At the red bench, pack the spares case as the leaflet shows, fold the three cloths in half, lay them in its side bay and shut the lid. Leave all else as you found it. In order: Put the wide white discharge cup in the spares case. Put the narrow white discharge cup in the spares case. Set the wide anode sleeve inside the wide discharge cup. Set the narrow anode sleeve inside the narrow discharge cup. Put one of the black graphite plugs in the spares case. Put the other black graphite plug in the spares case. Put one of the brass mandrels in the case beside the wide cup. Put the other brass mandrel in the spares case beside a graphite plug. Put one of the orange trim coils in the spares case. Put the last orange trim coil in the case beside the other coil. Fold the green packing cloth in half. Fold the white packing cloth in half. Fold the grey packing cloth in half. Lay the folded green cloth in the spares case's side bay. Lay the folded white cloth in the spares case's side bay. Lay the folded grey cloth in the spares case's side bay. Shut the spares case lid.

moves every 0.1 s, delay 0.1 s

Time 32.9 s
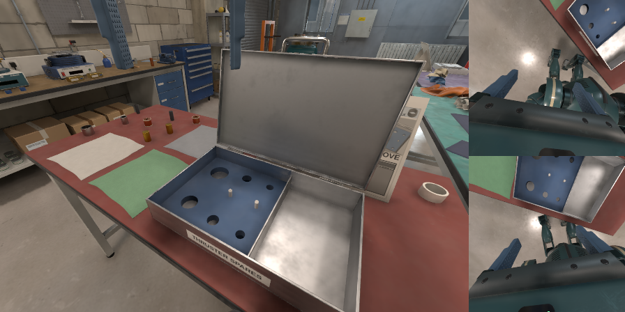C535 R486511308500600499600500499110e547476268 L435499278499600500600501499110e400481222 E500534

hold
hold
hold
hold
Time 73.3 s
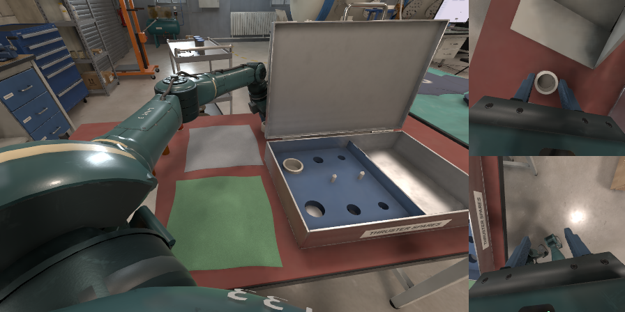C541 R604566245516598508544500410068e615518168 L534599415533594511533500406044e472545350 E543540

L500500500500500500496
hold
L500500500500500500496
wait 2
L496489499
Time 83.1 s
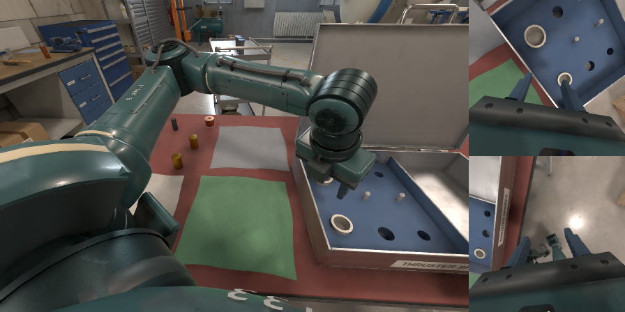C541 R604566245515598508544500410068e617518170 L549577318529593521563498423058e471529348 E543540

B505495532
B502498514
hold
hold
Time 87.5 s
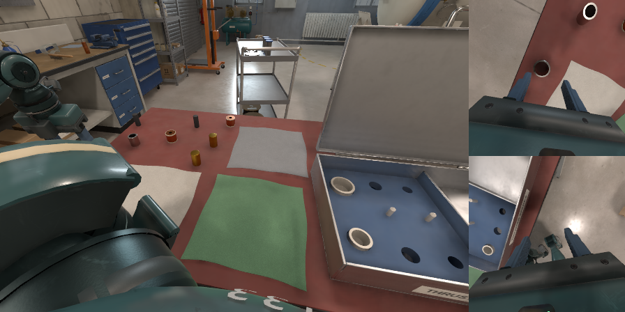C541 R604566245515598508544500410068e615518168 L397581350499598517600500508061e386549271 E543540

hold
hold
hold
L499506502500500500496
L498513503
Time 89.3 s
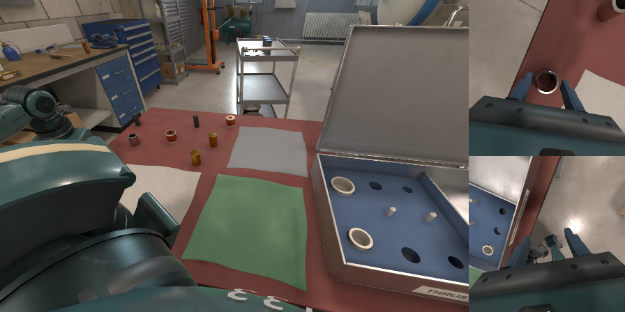C541 R604566245516598508544500410068e615518168 L395598354498598517600500508053e386553271 E543540

hold
L500500500500500500496
hold
L500500500500500500496
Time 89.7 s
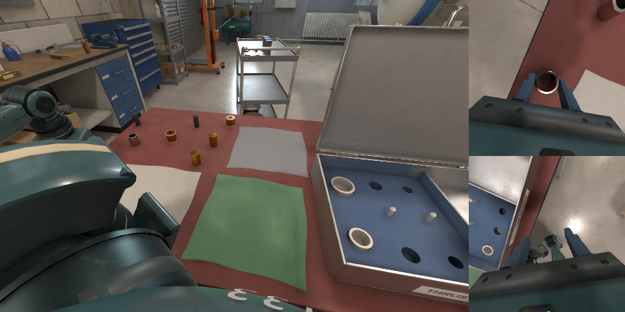C541 R604566245516598508544500410068e615518168 L395598354498598517600500508045e386553271 E543540

hold
hold
hold
L501488501500500500496e500500503
L503475501e499496504
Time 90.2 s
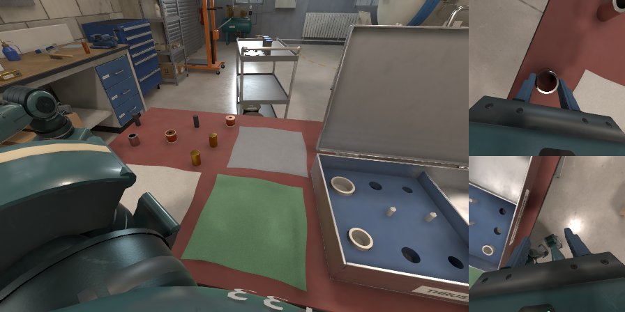C541 R604566245516598508544500410068e615518168 L395598354498598517600500508044e386553271 E543540

L505464502e499492509
L508460502
L516464504500502500500
L526473504500503500500
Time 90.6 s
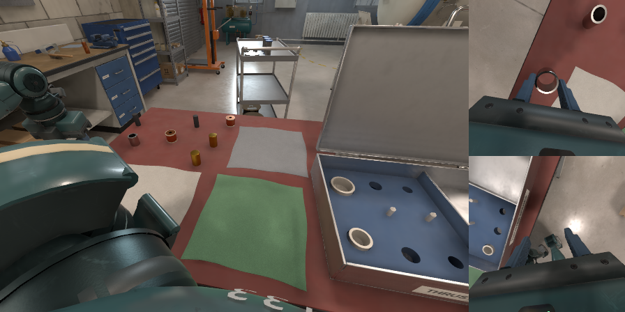C541 R604566245516598508544500410068e615518168 L398582354498598517600500508044e386549276 E543540

L536483505500505500500e500489516
L543490505500506500500e500484515
L547495505500506500500e502488521
L549496506500506499500
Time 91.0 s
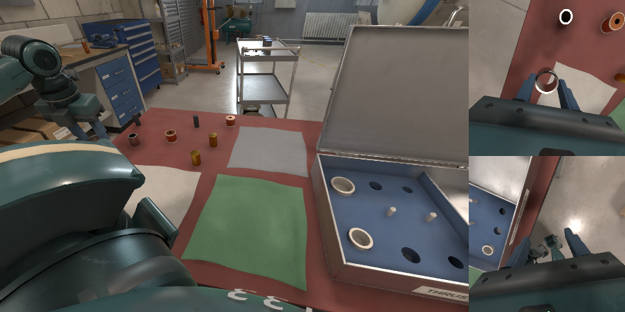C541 R604566245516598508544500410068e615518168 L413576356499598517600501501044e386544283 E543540

L548497506500507499500
L549496506500507500500
L548495505500506500500
L548495505500506500500
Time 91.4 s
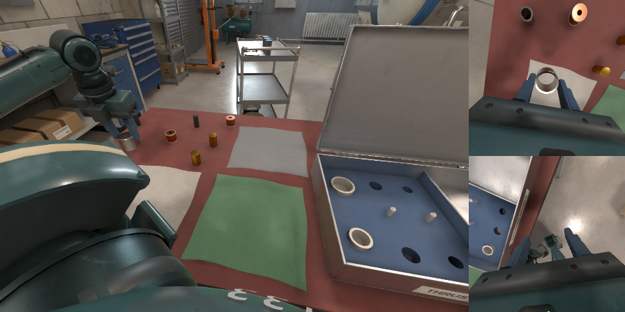C541 R604566245516598508544500410068e615518168 L434574359501599517600501491044e389541297 E543540

L547496505500506499500
L548496504500507499500
L548497502500507500500
L548497501501506500500
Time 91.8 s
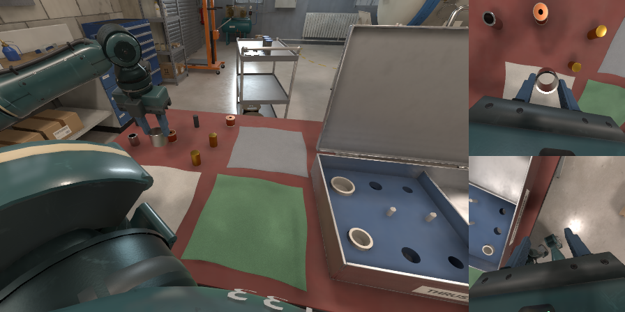C541 R604566245516598508544500410068e615518168 L454572361503599517598500482044e396540312 E543540

L547497500501506500500
L547497498500506500500
L548497496500506499500
L547497495500506499500
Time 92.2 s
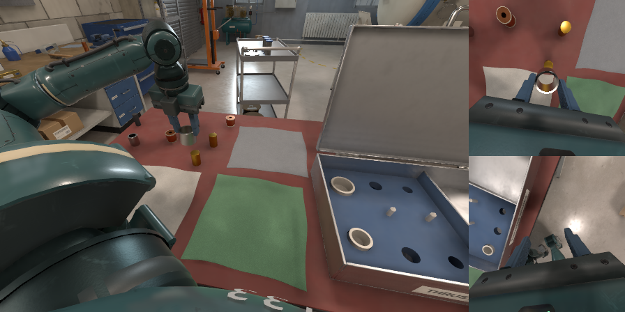C541 R604566245516598508544500410068e615518168 L474571360504598517596501473044e408540327 E543540

L547498493500506500500
Re500500500 L547498492500506500500e536497528
L547498490500507500500e537495525
L546498489500506499500
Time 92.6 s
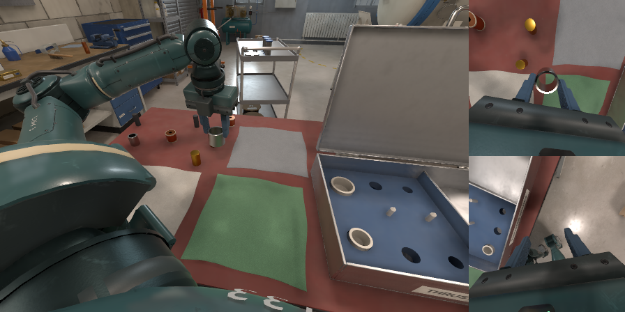C541 R604566245516598508544500410068e615518168 L494571357505599516594501465044e424539339 E543540

L547499487500506499500
L547499487500506500500
L546499487500506500500
L546499487500506500500
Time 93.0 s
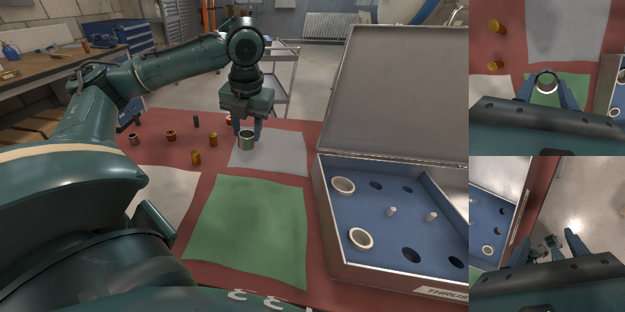C541 R604566245516598508544500410068e615518168 L514570352507599516590501456044e442538347 E543540

L547499487500506499500
L547499487500507499500e545494506
L546499486500507500500
L547499486501506500500
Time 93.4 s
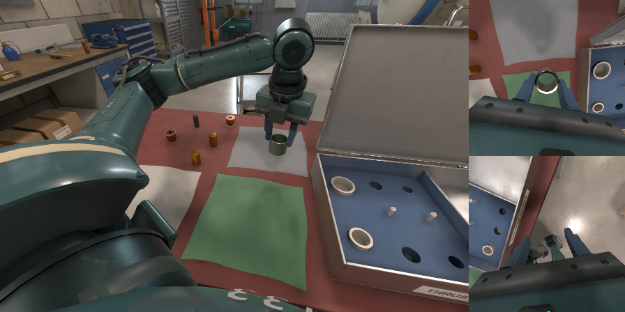C541 R604566245516598508544500410068e615518168 L534570346508599515586500448044e462536350 E543540

L547500486501505499500
L546500486500505499500
L545501484500505500500
L545502483500504500500
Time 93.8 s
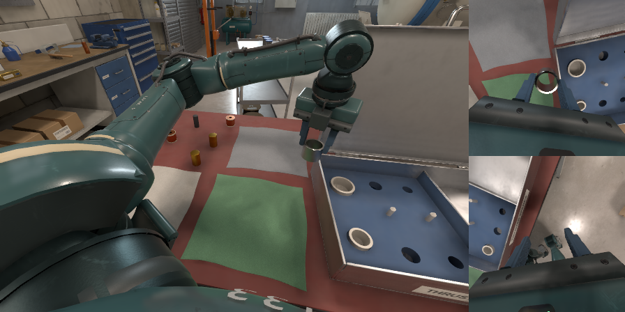C541 R604566245516598508544500410068e615518168 L554570340509599514581501442044e481536348 E543540

L542506484500503499500e539497488
L538510486500503499500
L526513491
L513515496
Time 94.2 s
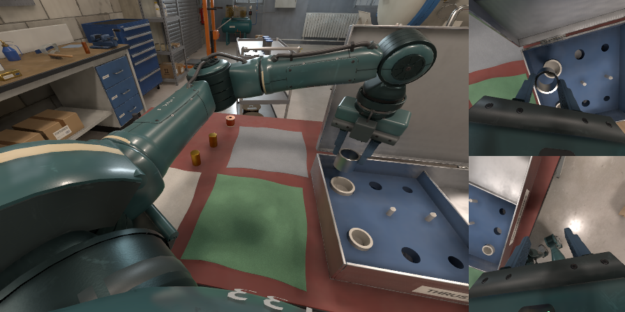C541 R604566245516598508544500410068e615518168 L569572335510599514579501438044e493535344 E543540

L504510499
hold
L500499500
hold
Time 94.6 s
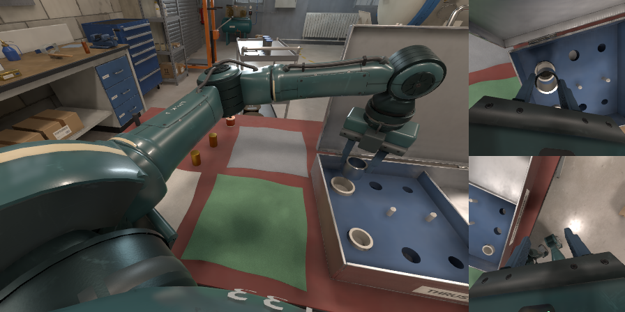C541 R604566245516598508544500410068e615518168 L573577333510598514578500438044e496537343 E543540

hold
hold
L499504500
L499509501
L499515501
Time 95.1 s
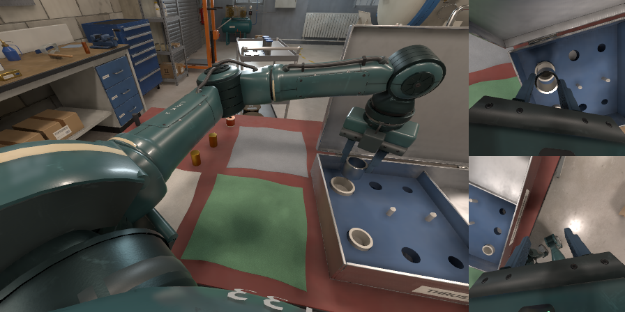C541 R604566245515598508544500410068e615518168 L573577334511598514578500438044e496538343 E543540

L499517501
L499515501
L499510501
hold
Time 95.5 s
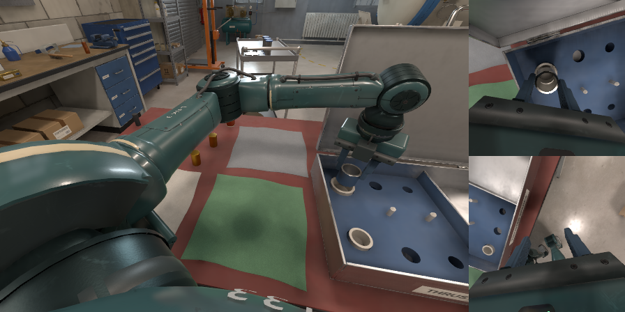C541 R604566245515598508544500410068e615518168 L572584334510598514578500438044e495541343 E543540

hold
hold
hold
L500503501
L501506501
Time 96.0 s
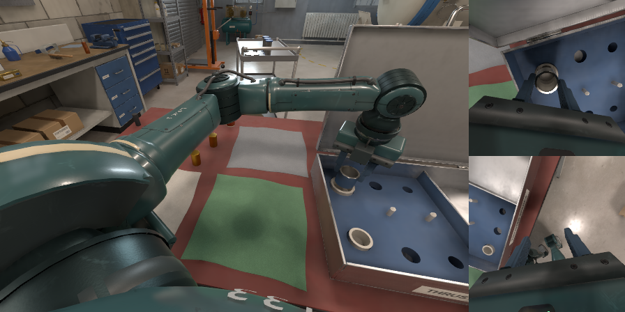C541 R604566245516598508544500410068e615518168 L572585334510598514578500438044e495542343 E543540

L500505500
hold
L500500500
hold
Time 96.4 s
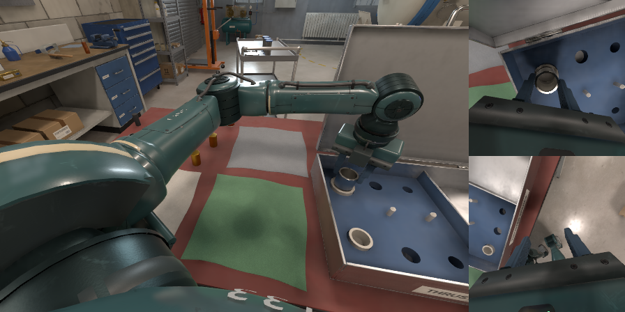C541 R604566245515598508544500410068e615518168 L572587334510598514578500438044e495543343 E543540

hold
L500500499
L500501499
L500502500
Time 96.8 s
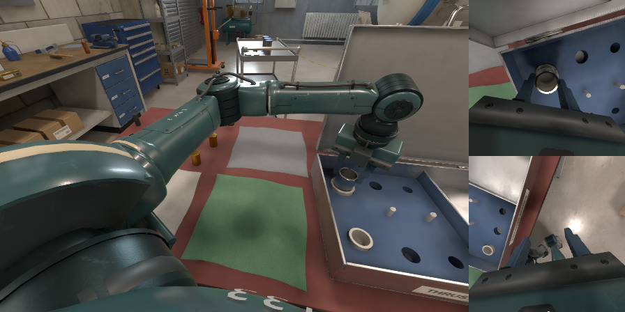C541 R604566245516598508544500410068e615518168 L572587334510598514578500438044e495543343 E543540

L500503500
L500505500
L500506500
L500505500
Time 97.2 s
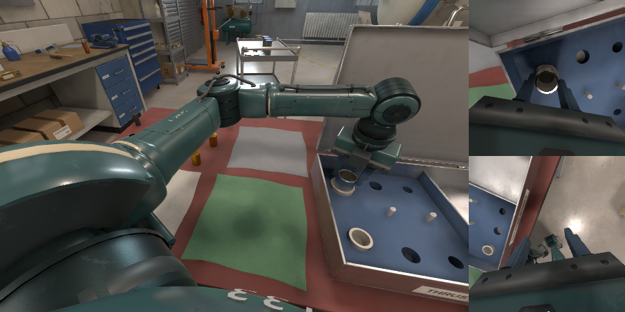C541 R604566245516598508544500410068e615518168 L572589334510598514578500438044e495544343 E543540

L500505500
L499506500
L499506500
L500506500
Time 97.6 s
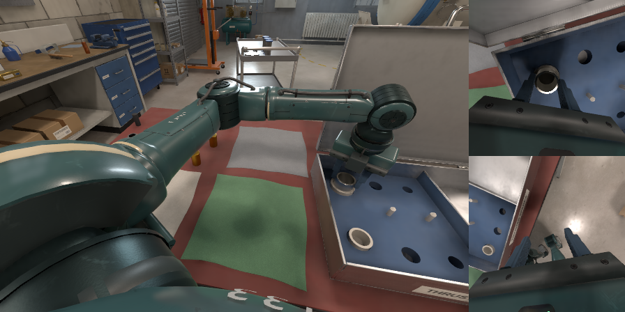C541 R604566245516598508544500410068e615518168 L572592335510598514578500438044e494545343 E543540

L500505500
L500503500
hold
hold
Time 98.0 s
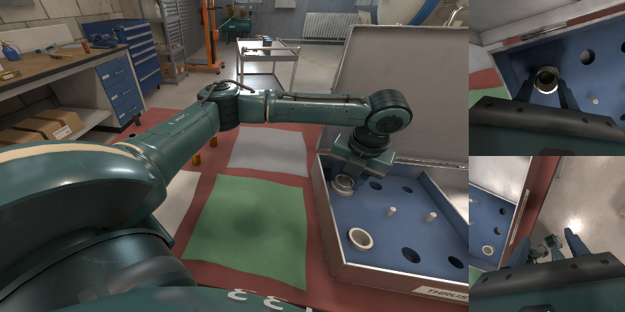C541 R604566245516598508544500410068e615518168 L572593335510598514578501438044e494546343 E543540

L500500500500500500510
L500500500500500500508
hold
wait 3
L500488500500500500496e502489500
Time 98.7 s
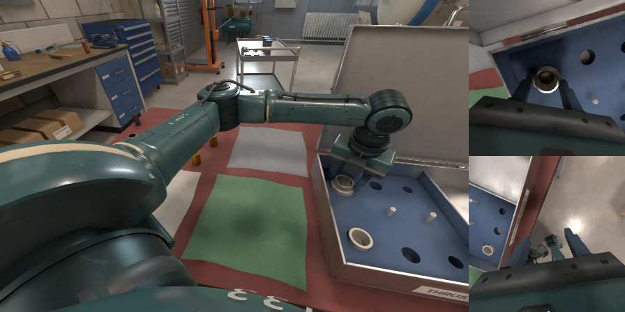C541 R604566245516598508544500410068e615518168 L572593335510598514579501438052e494546343 E543540

L500475500e501485500
L497464501e500482500
L492463502
L481471506500498500500
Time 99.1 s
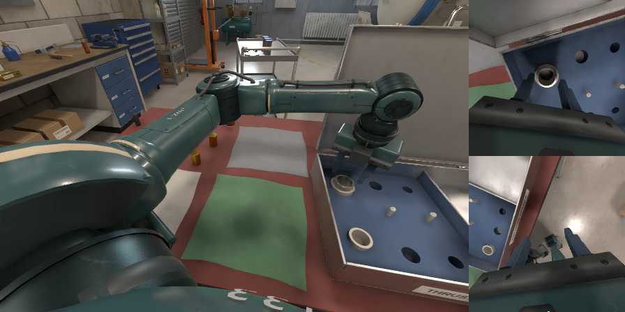C541 R604565245515598508544500410068e615518168 L571582335511598514579500438048e494539344 E543540

L470481509500496500500
L459492513500494500497
L455497514500494500500
L453499515499494501500
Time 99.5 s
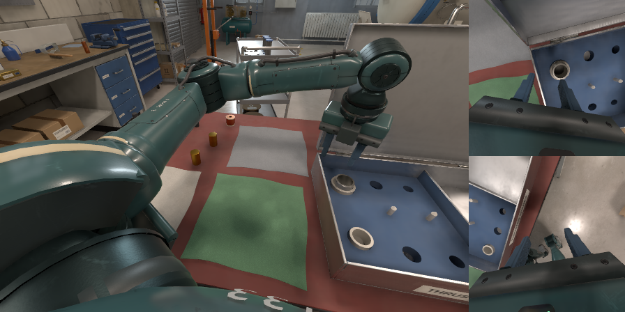C541 R604565245515598508544500410068e615517168 L560575338510598515581500442045e484537347 E543540

L453499514499494501500e455500506
L453500514500494500500e453499503
L454500515500495500500
L454500515500495501500
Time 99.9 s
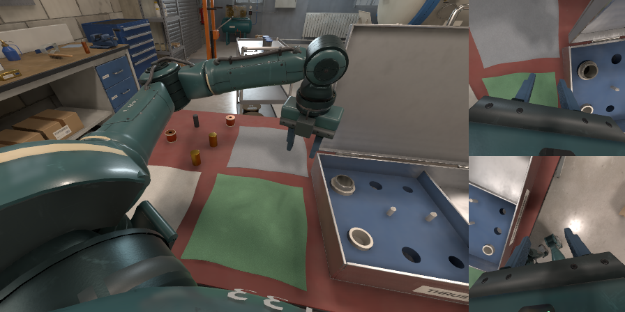C541 R604566245516598508544500410068e615518168 L538575345509598515587500450045e459539350 E543540

L453500515500495501500
L453500515500494500500
L453500515499494500500
L453500515500495501500
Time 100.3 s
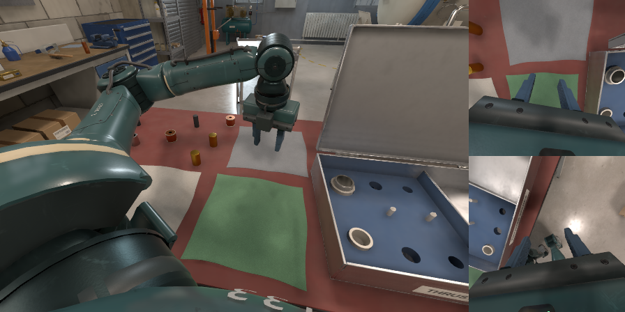C541 R604566245515598508544500410068e615518168 L518575351508598516590500457045e439540346 E543540

L454500515500495501500
L454501515500495500500
L453501516500495500500
L453500515500495501500
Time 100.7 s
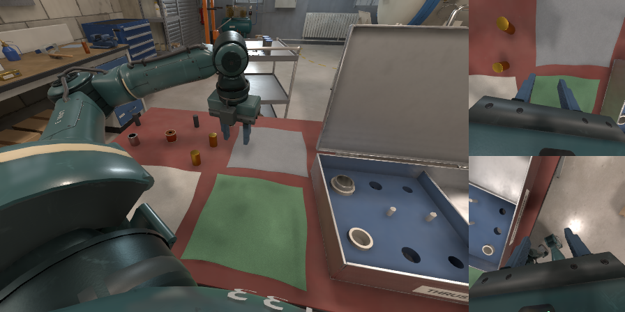C541 R604566245515598508544500410068e615518168 L498575358507598516593500464045e421541338 E543540

L453500515500495501500
L453501516500495500500
L453501516500494500500
L453500515500495501500
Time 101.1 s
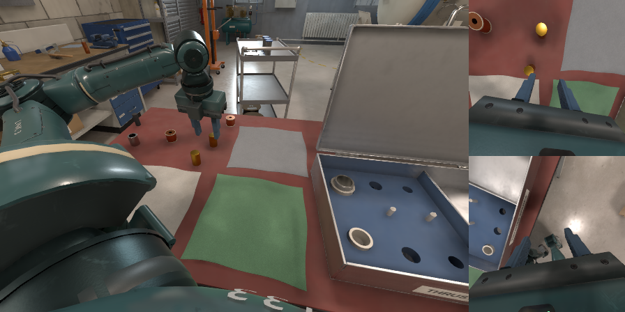C541 R604566245515598508544500410068e615518168 L478576365505598517596500471045e407540326 E543540

L454500515500495501500
L454501515500495500500e481502477
L453501515500495500500e484503478
L453500515500495500500e486503480
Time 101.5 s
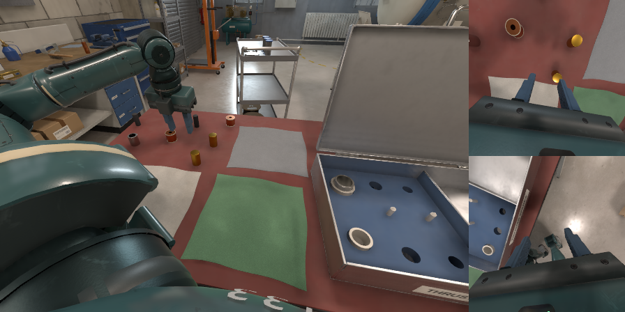C541 R604566245515598508544500410068e615518168 L461576370504598517597500477045e400540318 E543540

L453500516500494500500
L453501515500494501500
L454501515500495501500
L454502516500495500500
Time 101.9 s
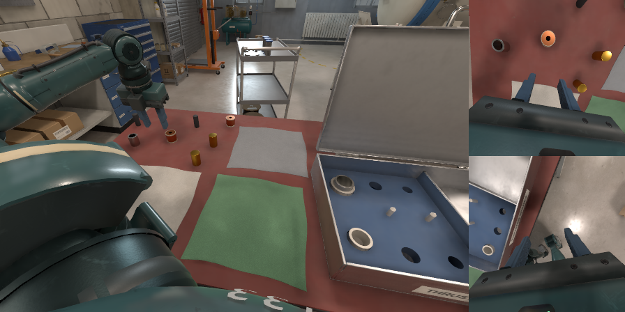C541 R604566245516598508544500410068e615518168 L441576377503599517599500485045e395541310 E543540

L455505518500494500500
L457509519500494501500
L459512520500493501500e500503501
L469511516501494500500
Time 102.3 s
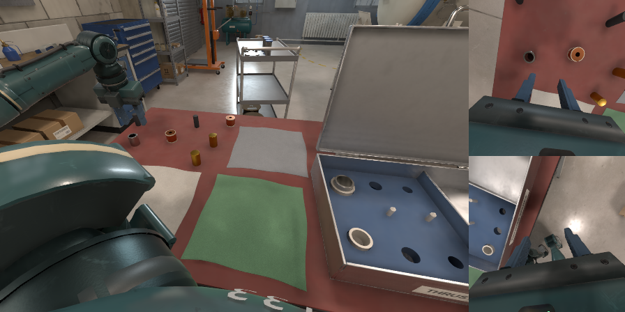C541 R604566245515598508544500410068e615518168 L419579385501599517600500494045e394541308 E543540

L481508511501496500500
L491504505
L497502502
hold
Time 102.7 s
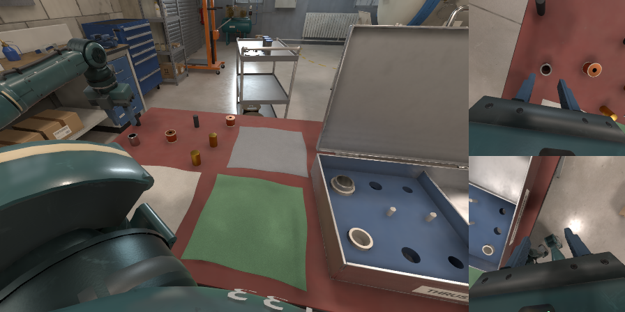C541 R604566245515598508544500410068e615518168 L412582389500598517600500499045e394541308 E543540

hold
L500506501
L500512502
L500519503
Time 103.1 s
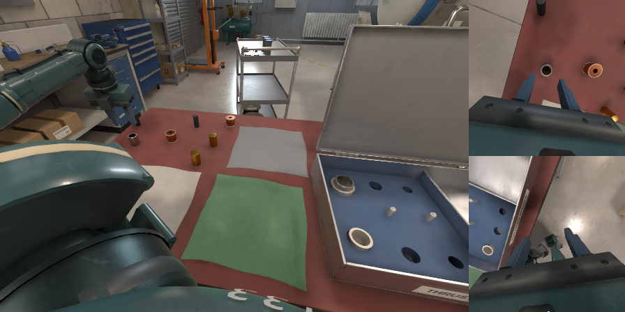C541 R604566245516598508544500410068e615518168 L412584389500598518600500499045e394541308 E543540

L500523504
L499525504
L499524504
L500519503
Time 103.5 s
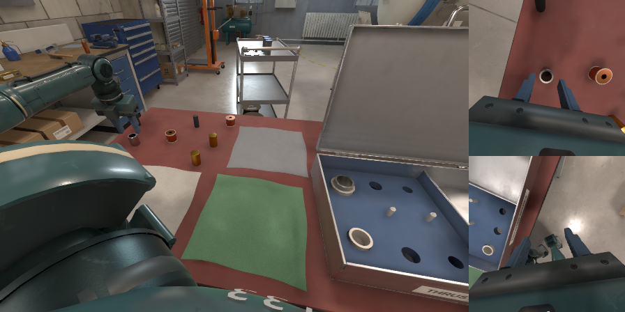C541 R604566245516598508544500410068e615518168 L411593391500598517600500500045e395541309 E543540

L500512503
L500506501
L500502500
hold
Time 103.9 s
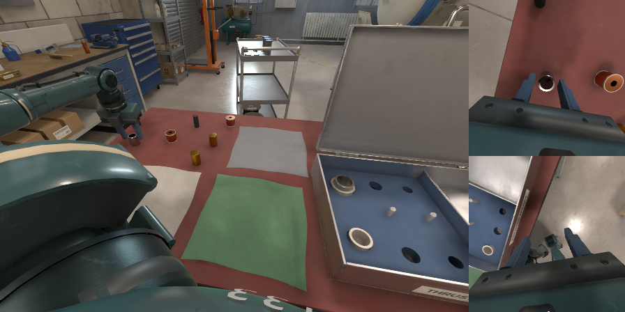C541 R604566245516598508544500410068e615518168 L412598392500598518600500500045e395541310 E543540

hold
L500499500500500500496
hold
L500500500500500500496
L500500500500500500496
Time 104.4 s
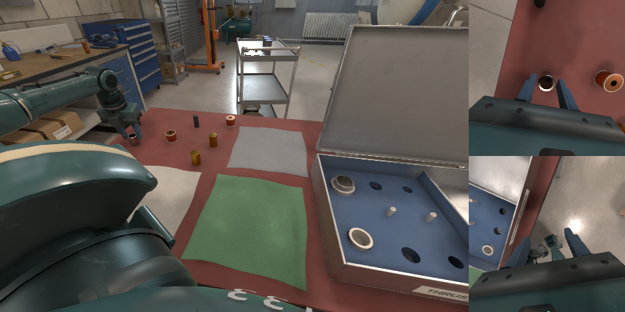C541 R604566245516598508544500410068e615518168 L411598392500598518600500500040e395541310 E543540

hold
L500500500500500500496
hold
L500500500500500500496
